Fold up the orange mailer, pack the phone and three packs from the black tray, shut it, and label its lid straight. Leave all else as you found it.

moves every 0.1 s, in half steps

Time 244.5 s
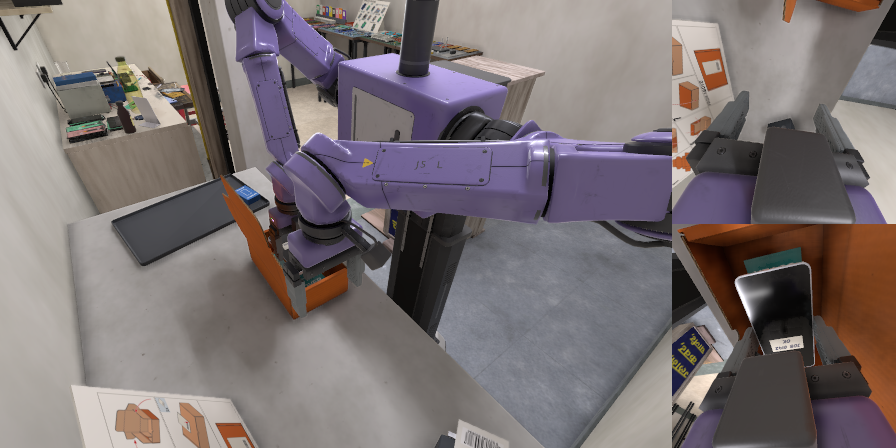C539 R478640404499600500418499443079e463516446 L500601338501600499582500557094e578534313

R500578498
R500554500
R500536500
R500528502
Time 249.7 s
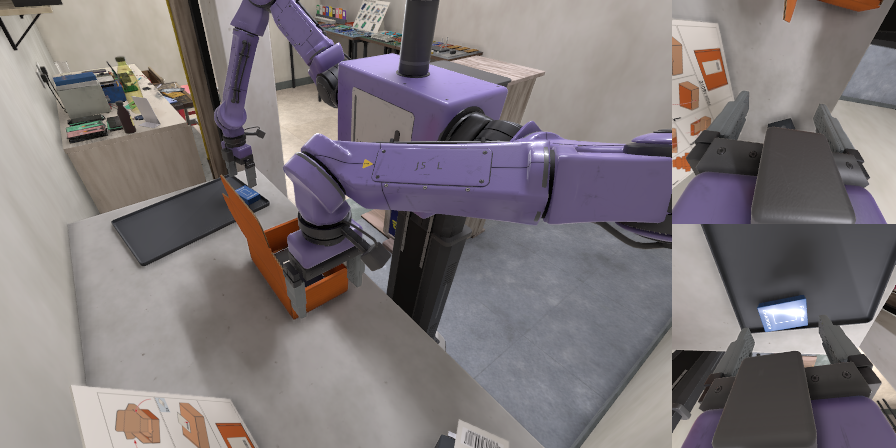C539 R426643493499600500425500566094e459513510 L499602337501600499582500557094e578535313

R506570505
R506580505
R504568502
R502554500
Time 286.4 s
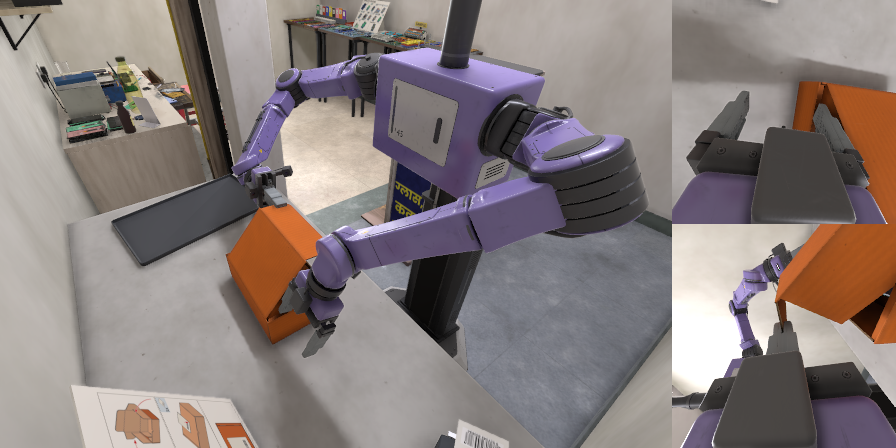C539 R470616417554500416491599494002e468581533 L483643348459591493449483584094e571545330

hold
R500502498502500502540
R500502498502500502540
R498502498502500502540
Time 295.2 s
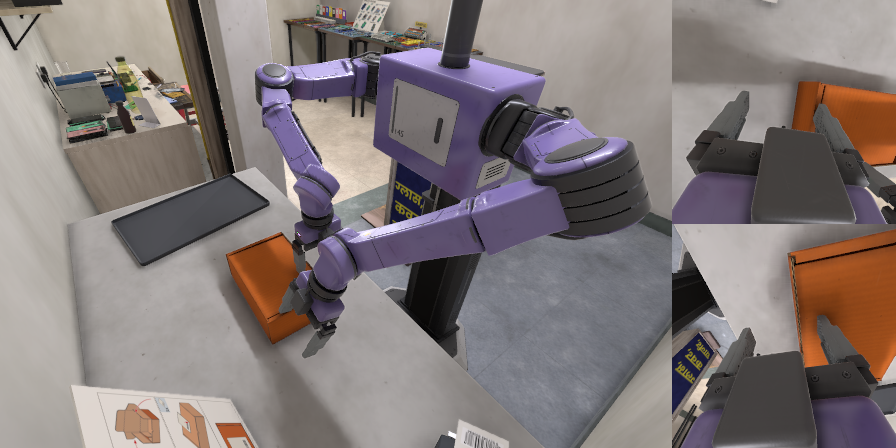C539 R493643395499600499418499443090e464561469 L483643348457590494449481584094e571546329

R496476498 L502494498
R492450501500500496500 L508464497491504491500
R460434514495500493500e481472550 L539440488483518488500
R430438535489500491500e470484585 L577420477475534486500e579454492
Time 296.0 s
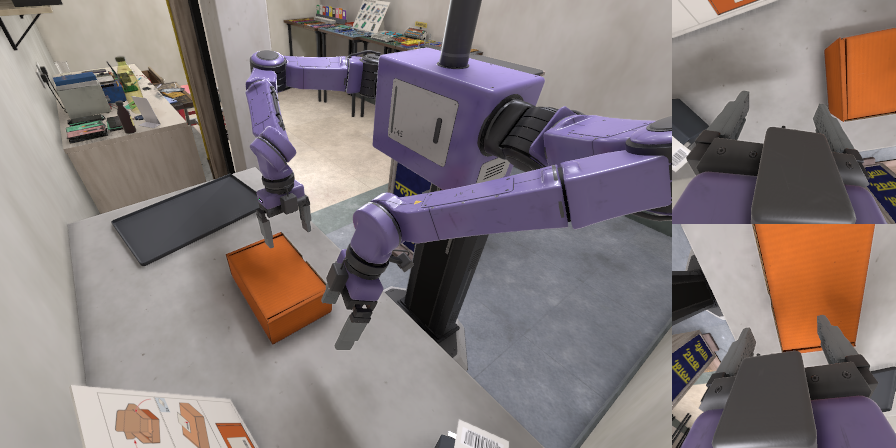C539 R472628405508599489418500443090e458558490 L505625340467593484479509597094e592537327

R390458554483500488500e494508602 L615456433456552476500e627524500
R392458554485500490500e499508590 L610468422452552477500e628550502
R407462547487500491500 L603480410448548479500
R428474537491500493500 L596494399446546481500
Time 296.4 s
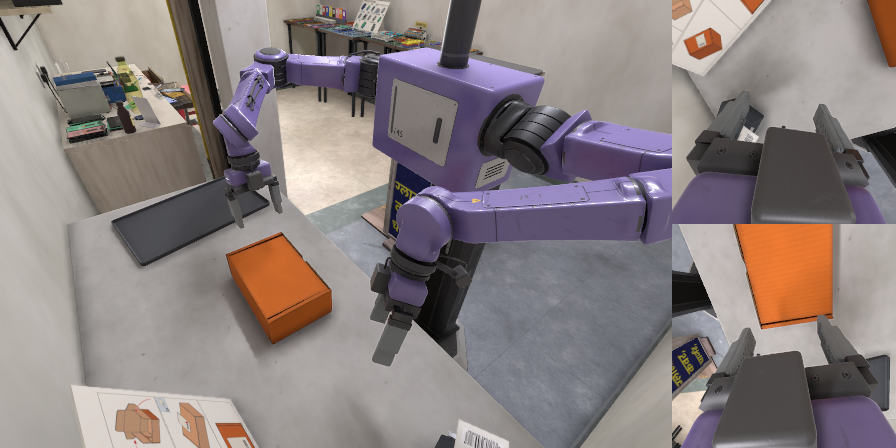C539 R457622413513597481418500443090e458559506 L520619329471591470506533594094e614545327

R456484522 L587504390443544482500e631686533
L581510389445542485500e621716562
R494496501 L572512402451534487500e595688576
L562510420459524488500e569630573
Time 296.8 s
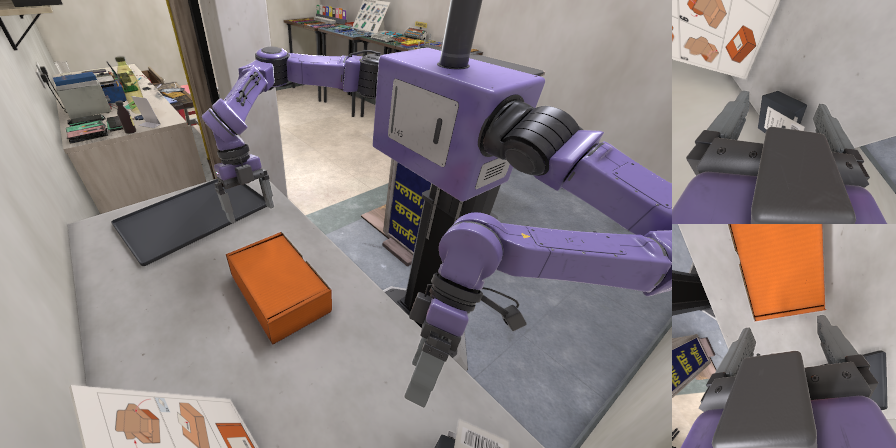C539 R452620415515597479418500443090e458559509 L533620312468582452531557576094e635576335

L541506450473514491500e539572550
hold
hold
hold
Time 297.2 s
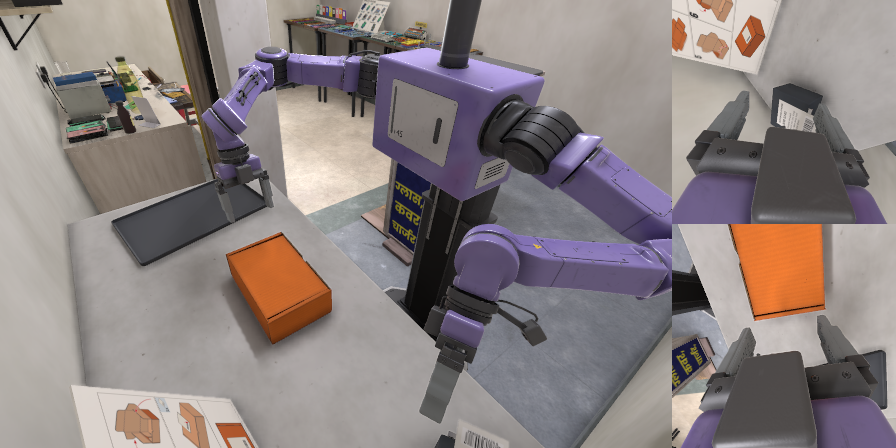C539 R451619415515597479418500443090e458559509 L538621305467577445538564567094e640585341

L502502498498500500500
hold
hold
hold
hold
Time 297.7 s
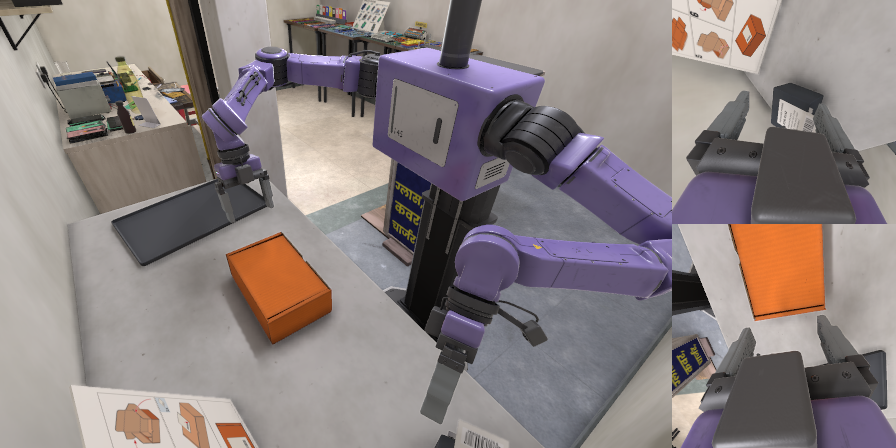C539 R452619415515597479418500443090e458559509 L538621305467576444538564566094e640585341

B499500501
B491500509
B477500523
R506496503498500500500 B467499533
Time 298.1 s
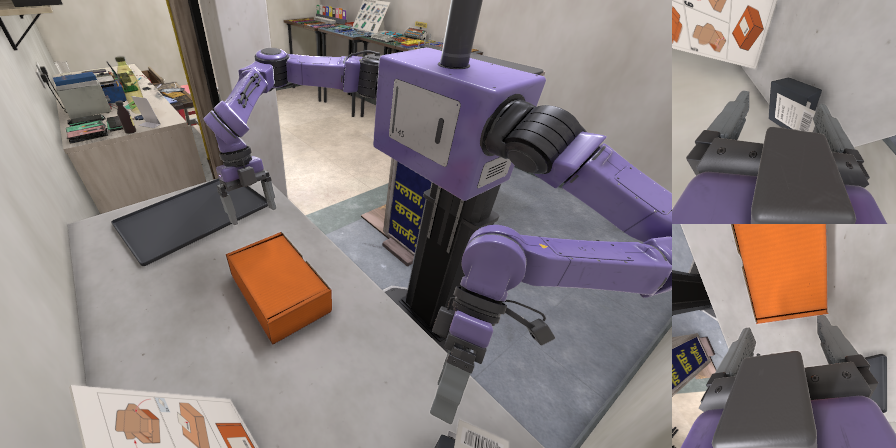C539 R455620414516597480420501441090e460559508 L544622306470577444537564568094e646585345

R512492503 L514494505 B468499532
B481500519
R494504499 L494502499
hold
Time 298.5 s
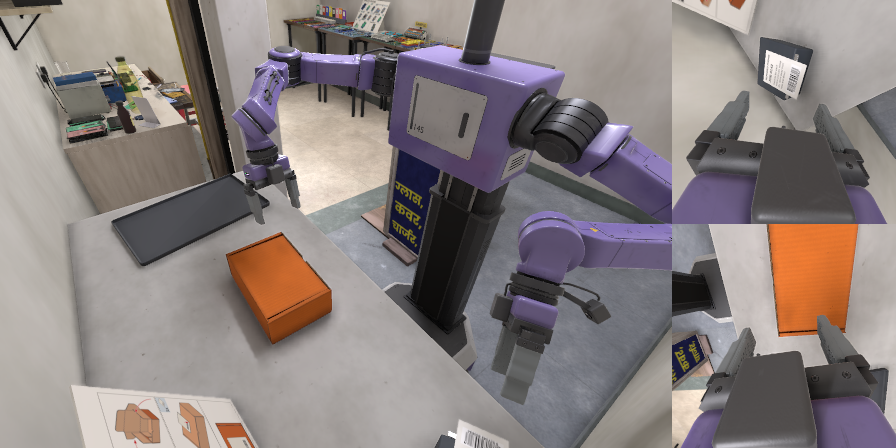C539 R468618412516597480424499436090e464559506 L565620311472576441531565569094e661585355

hold
hold
hold
hold
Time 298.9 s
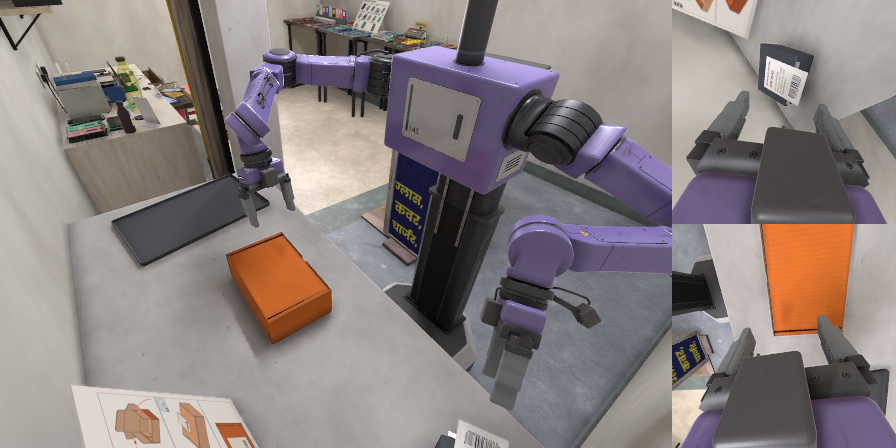C539 R466619412517596480423500436090e464559506 L562621310472576442532564569094e660585354

hold
L494502497
hold
hold
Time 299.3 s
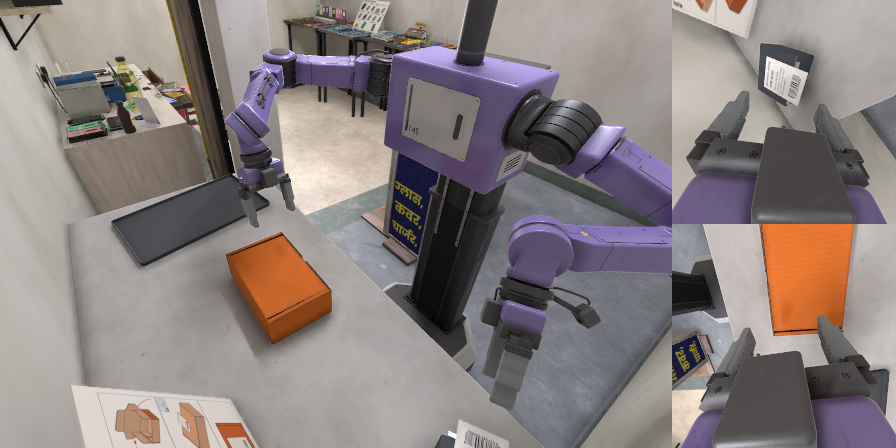C539 R466620412517596480423500436090e464559506 L562621309473577442532564569094e660585354

hold
hold
L500518500
L500532500
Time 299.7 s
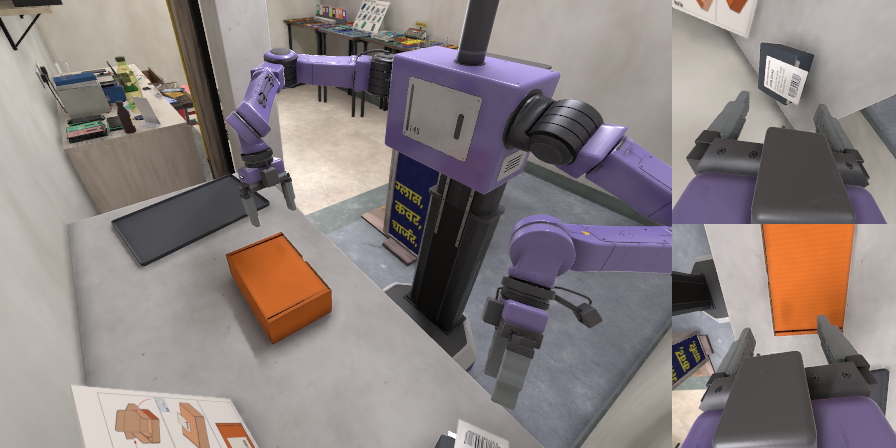C539 R466620412517596480423500436090e464559506 L562621310472576442532564569094e660585354

L502532500500500498500
hold
hold
hold
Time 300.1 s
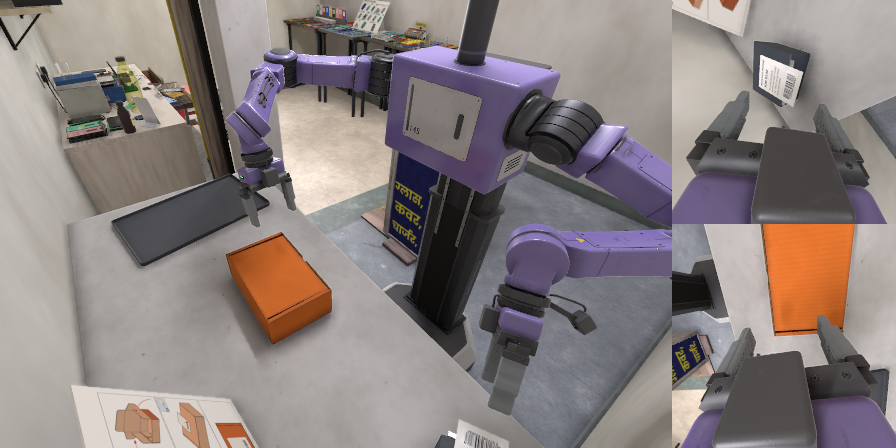C539 R466619412517596480423500436090e464559506 L562626310473577442533564569094e660584354

hold
L503518494485500507471
L503536486473498513500
L499556472464498519500e515538536
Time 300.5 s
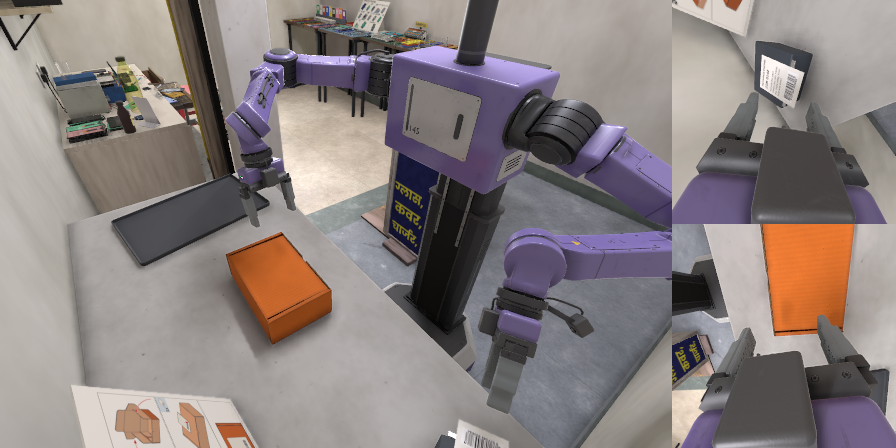C539 R466620412517596480423500436090e464559506 L563628309471572437531569566065e661586356

L492562461464500517500e504532520
L488554463475502512500e493522505
L487538469e489508493
L488526475
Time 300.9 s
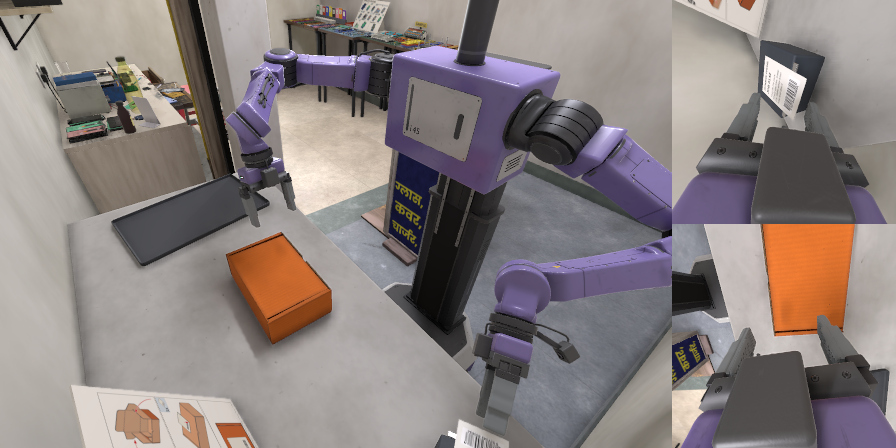C539 R466620412517596480423500436090e464559506 L561637303466559427525581554065e661590358

L490518479
L495512485
hold
hold
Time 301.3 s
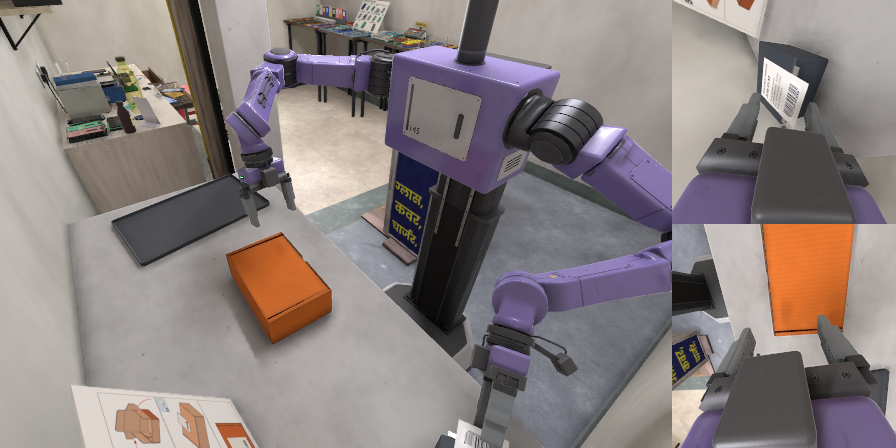C539 R466620412517596480423500436090e464559506 L560639300466559426525581553065e659590356

hold
L500500500500500500460
L500500500500500500460
L500500500500500500460
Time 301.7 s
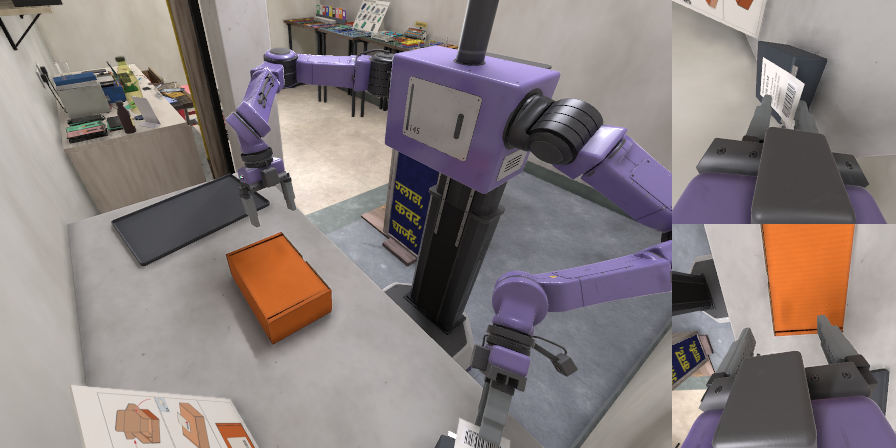C539 R466619412517596480423500436090e464559506 L560639301466559427525581554025e659590356

L500498498500500500465
L499502494
hold
hold
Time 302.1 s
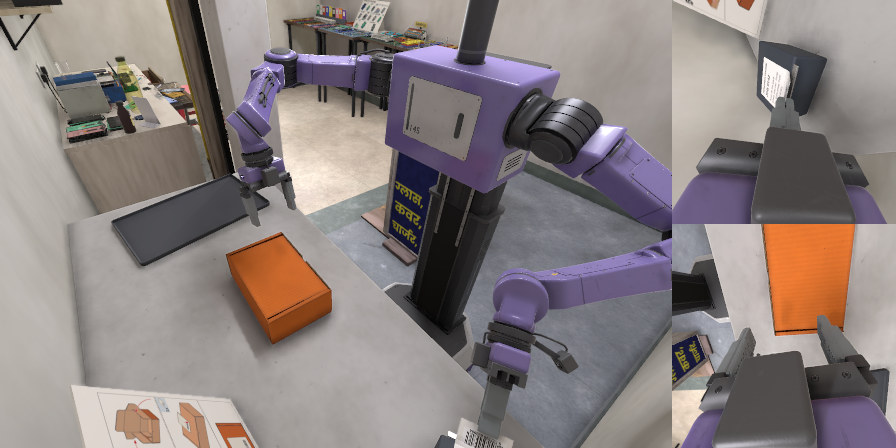C539 R466619412517596480423500436090e464559506 L560639301466559427525581553000e660590357

hold
R478502494496502500460 L497490492
R455502490492504499460 L495472493
R425504485486508497460 L488438501502502500500
R409502485482508496478 L478414516504504498500e494476483
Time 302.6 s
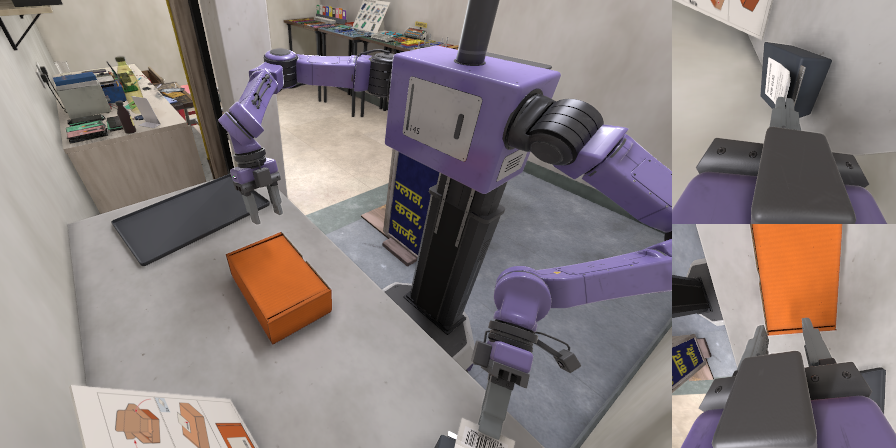C539 R460620410517596476422498437044e464560507 L559635300466559427525581554000e659588356

R409502489482510496500 L464420535509506495500e481458464
R417502490484508498500 L451442548513508491500e462416436
R427502489486508499500 L445468553515510489500e436346413
R437504488488506499500 L442482557517510488500e406290413
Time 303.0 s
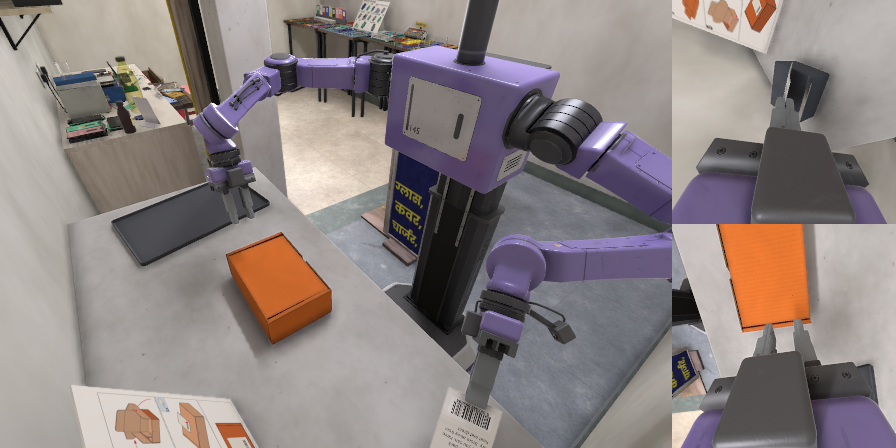C539 R446620409518593466419494442028e464563506 L552624307465565432530576557000e654576347

R447504491488506499500 L440488560519510486500e384288432
R456502494490504499500 L429492571521512486500e366318457
L415492584524514484500e360356476
R486500499 L409490590526516484500e360384492
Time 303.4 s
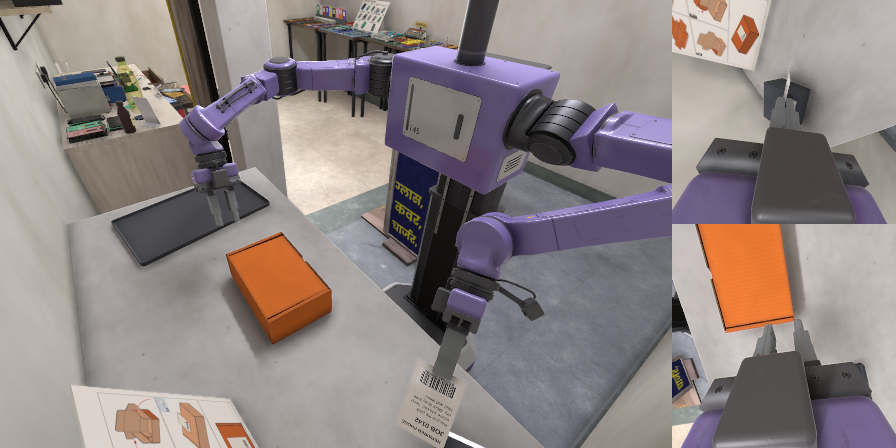C539 R439620407518590461418492444028e464565505 L542622317467574442539567563000e634544338

L404490595528518483500e365410503
L402490595528518483500e374430512
L400490599528518485500e380450516
L398488599523518488500e385464521
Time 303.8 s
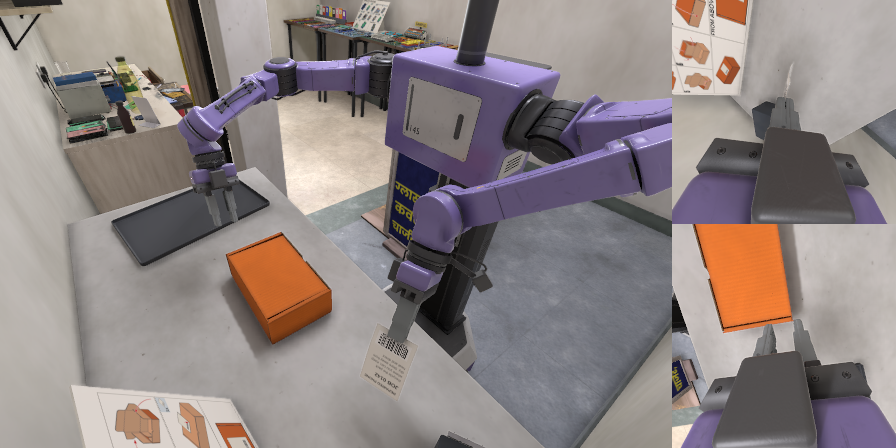C539 R438621407517590461418491444028e464565505 L528621331469584455550554567000e612531339

L398488597517518494500e391474524
L397490592508518499500e393482528
R500498500 L397492590500518504500e396488532
L397492588495516510500e398492538
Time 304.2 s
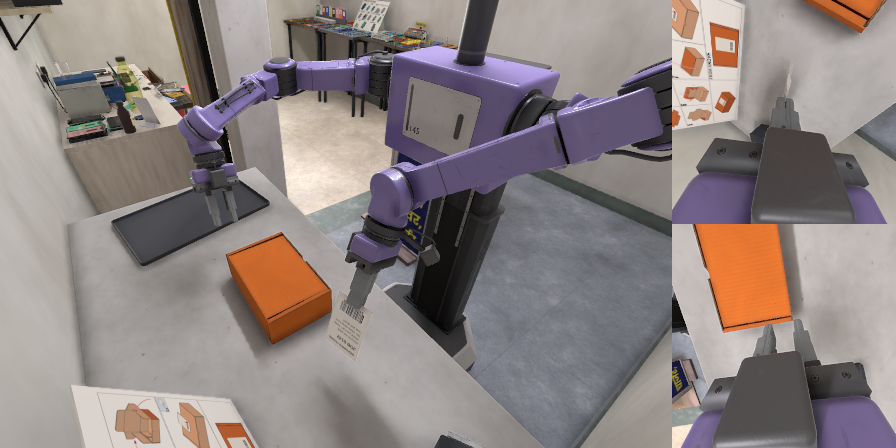C539 R438621407517590461418491444028e464565505 L511619347469589465558546567000e594527344

L397490588491516511500e401496543
L395490588489516513500e403498549
L395492588489516513500e404504553
L395492586489516515500e410508558
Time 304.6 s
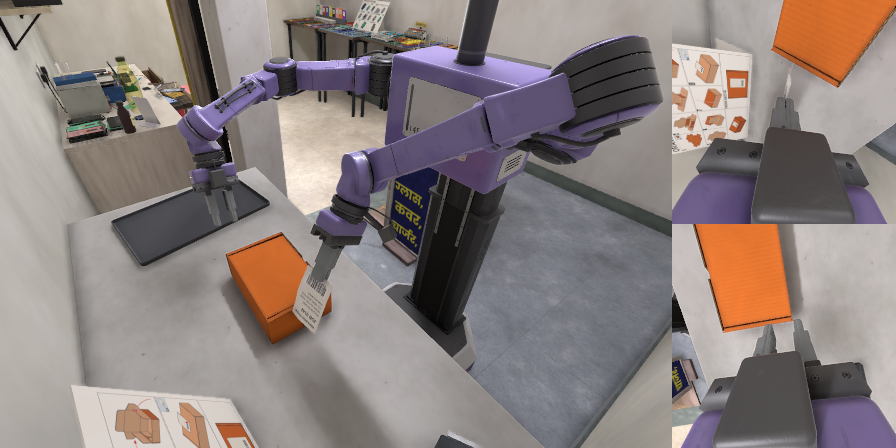C539 R438620407517590461418491444028e464565505 L494618362462585464561552559000e577526352

L395492588489516515500e414514560
L395490586489516515500e420518563
L395490586489516515500e421522567
L400490583489516513500e429526565
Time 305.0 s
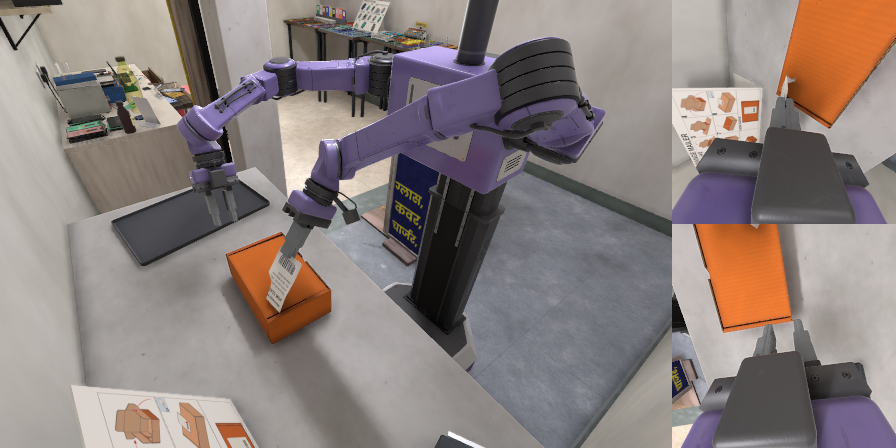C539 R438620407517590461418491444028e464565505 L475617379452579463562561549000e563529363

L413490572491514511500e442524559
L433492554493510509500e457522546
L459494530495506508500e475514528
hold
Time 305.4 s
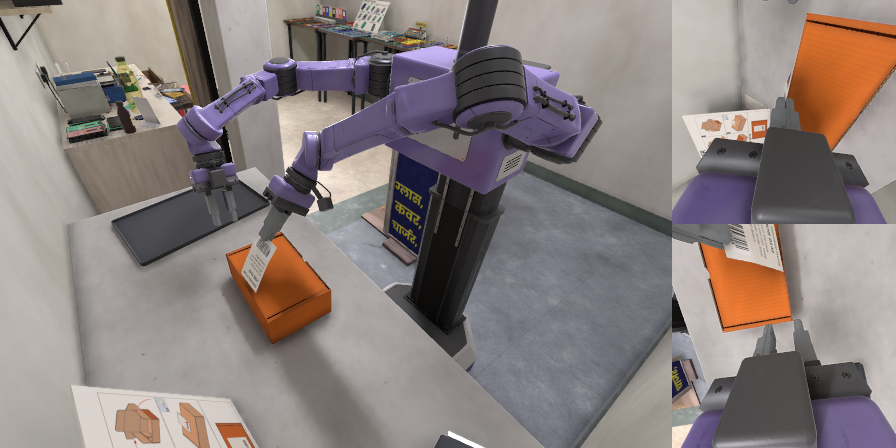C539 R438620407517590461418491444028e464565505 L463616389446575463562566543000e555533371

hold
hold
hold
hold
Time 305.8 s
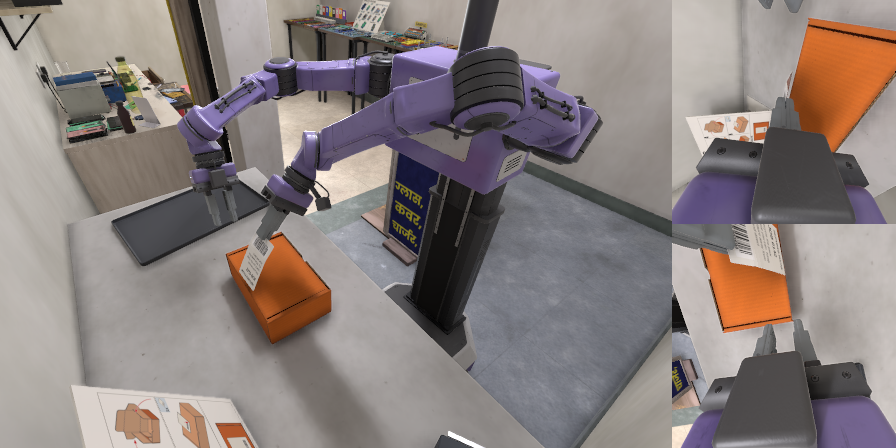C539 R438620407517590461418491444028e464565505 L462616390444574462561567542000e554533372

hold
hold
R502500500 L500498498
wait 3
L497496514504506502500
L496496524506508505500
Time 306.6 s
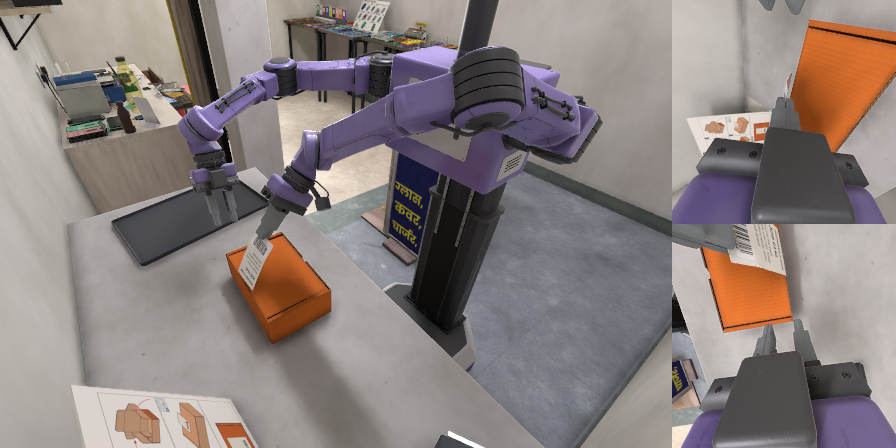C539 R438620407517590461418491444028e464565505 L462616390444574463561567542000e554533371

L501504528506508505500
L508518521
L518534520
R502500498 L526544519
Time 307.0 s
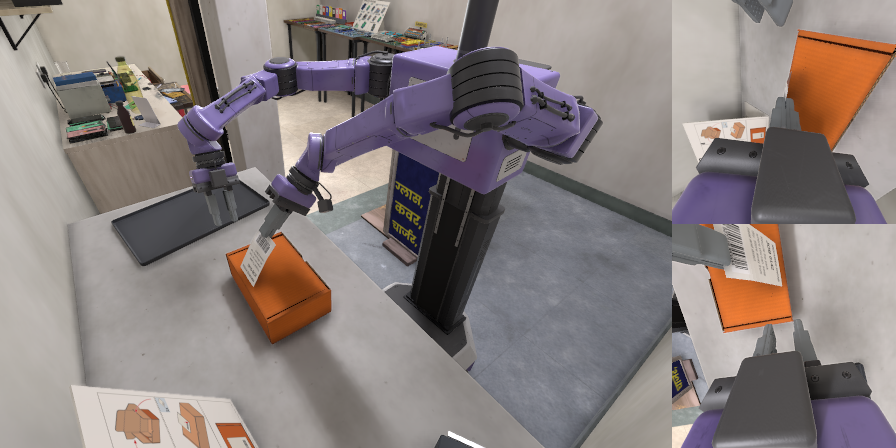C539 R438620407517590461418491444028e464565505 L463619394441574467561567541000e554533372

R509510487 L532548521e492514501
R521520472 L534550523
R533534453 L532552521
R542544440e502518456 L528552519
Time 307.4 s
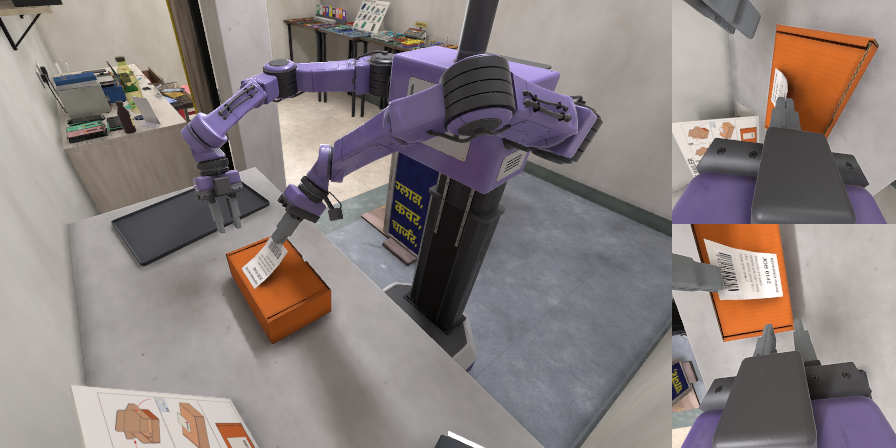C539 R441624402517590461418491444028e464565502 L469627398441574467561567541000e552536372

R547550432e503522444 L521548514
R549550430e507526446 L515540510
R542542440 L509532507
R535534453 L508528505
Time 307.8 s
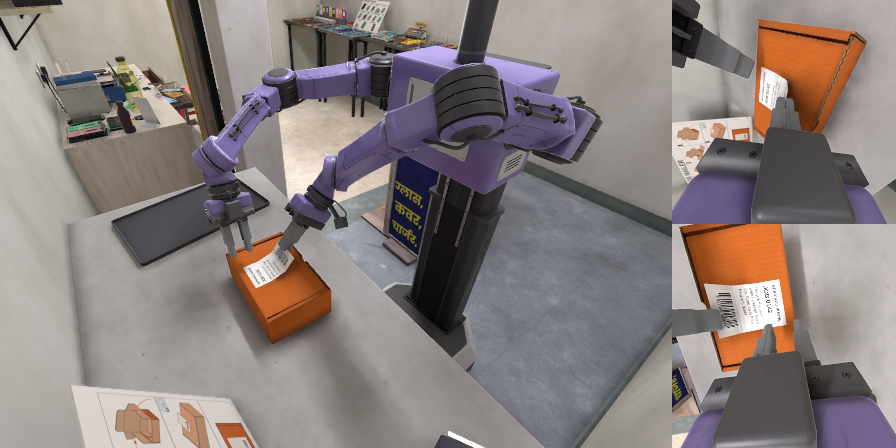C539 R449632392518590461418492444028e465569493 L471634399441574467561567541000e551539374

R521520472 L504522502
hold
hold
R500500500
hold
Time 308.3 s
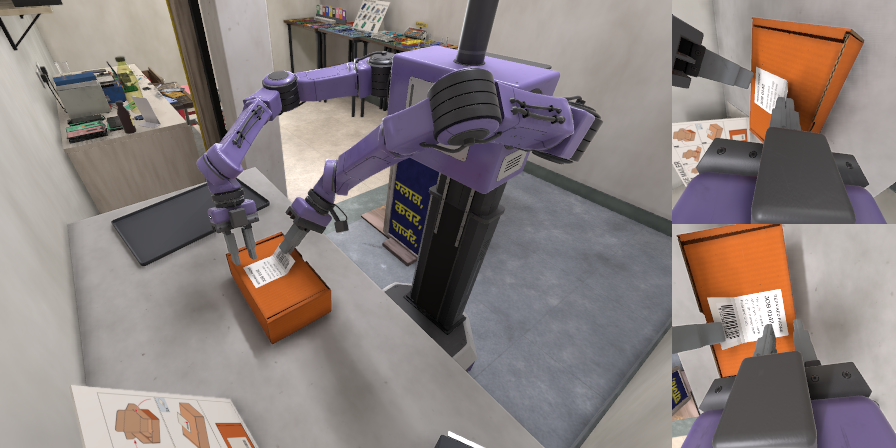C539 R451634389517590461418491444028e465570490 L471636399441574467561567541000e550540374

hold
hold
hold
L502498502
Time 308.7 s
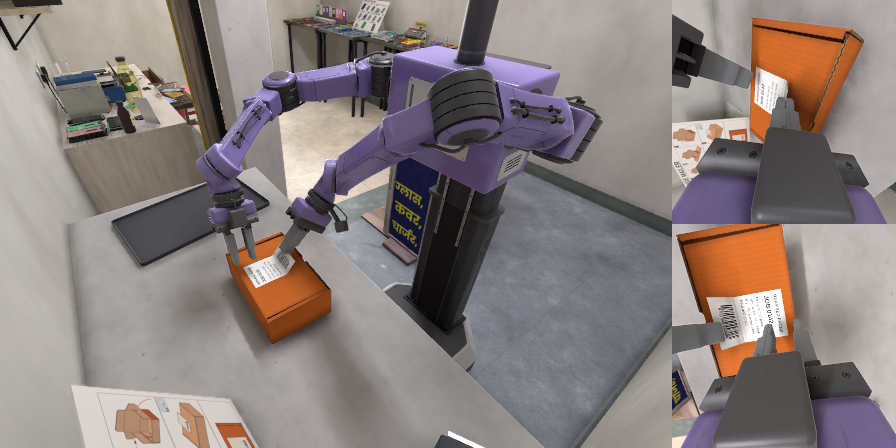C539 R451634389517590461418491444028e465570490 L471636399441574467561567541000e550540374

hold
hold
R511514485 L502500502502500500516
R521530470
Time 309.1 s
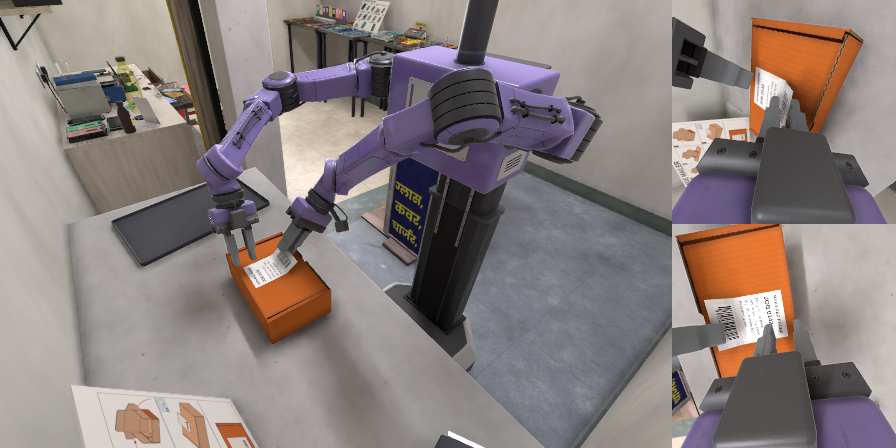C539 R451634389517590461418491444028e466570490 L471636400441574467561567542015e550540374

R521538470
R514536481 L500500500
R505526494
R502516500 L502496502
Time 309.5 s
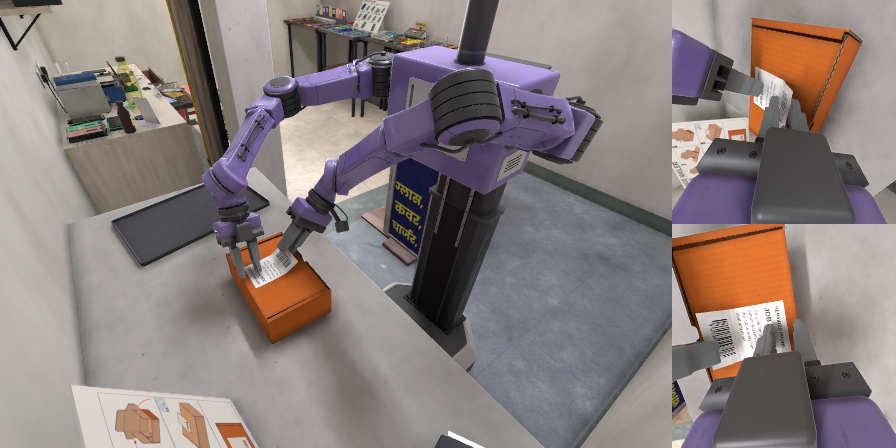C539 R454640385517590461418491444028e467573485 L471636400441574467561567542016e550540374

R500508502 L513484507
L527468507
L545452492503500494500e535454475
L553446467505500488500e553448455
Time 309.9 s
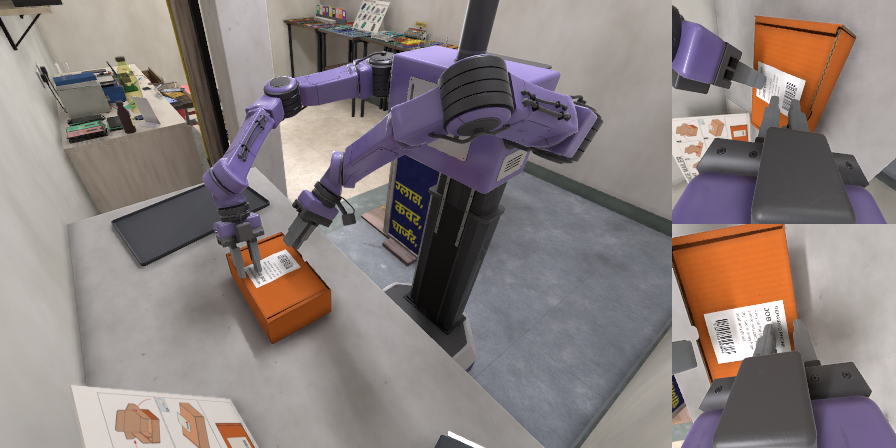C539 R454640385517590460418491444028e467573485 L476630400442575468562566542016e552536373

L554450439508498483500e566452436
R500504500 L552458421510498481500e573462431
R500494500 L545468406510498479500e575474429
R504482502 L542476400510498479500e577484431
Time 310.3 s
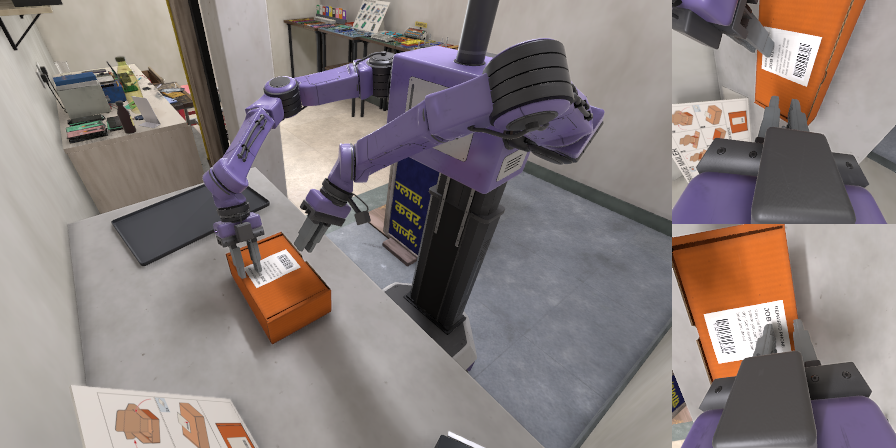C539 R454640385517590461418491444028e467573485 L485624387451582471568557546016e563529362

R519472514502500496500 L540480397512498479500
R538470526505500494500e493486533 L538480397512498479500
R560478542507500491500e491488547 L538480397512498479500
R574490549507500491500 L538480397510498479500
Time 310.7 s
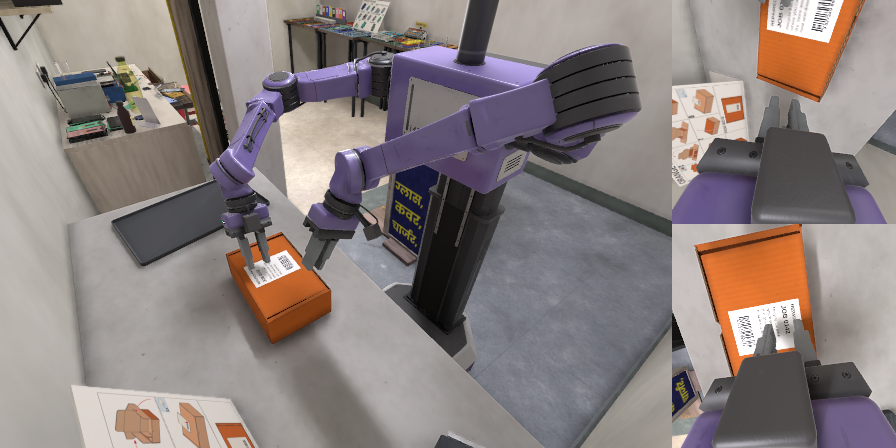C539 R460636389520591463417495444028e466571490 L491620370461589477574545550016e575528352

R568506547505500490500 L538482397510498479500
R553516535505500492500 L536482401510498479500e556518461
R532524521 L530484415510500483500
R515526510 L525488432507500487500
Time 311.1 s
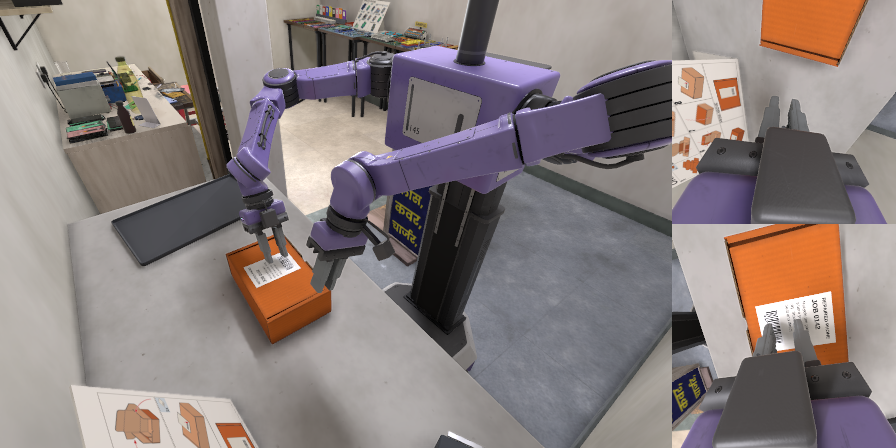C539 R468638395523591465417500444028e465570496 L496617354471594482578534553016e585531345

R506526505 L516492457
R502522502
L503498494500500498500
R500504500
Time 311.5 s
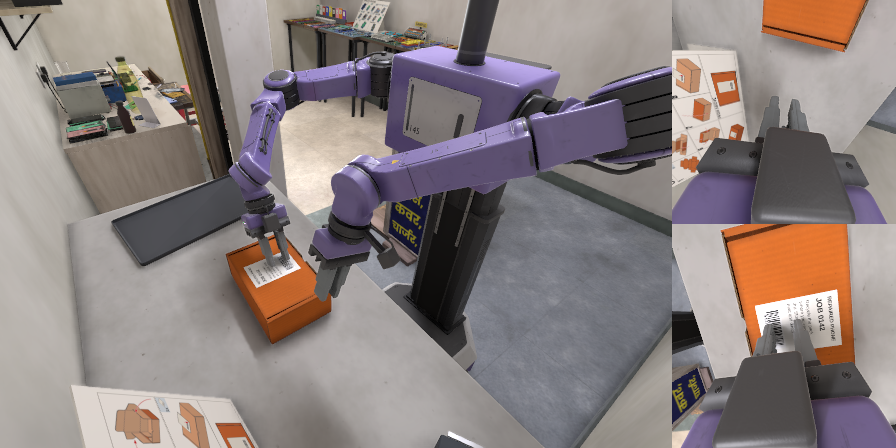C539 R469641395524591465417500444028e465571495 L498617350473595483579532553016e588532343

R500488500
R500474500
R500470500
hold
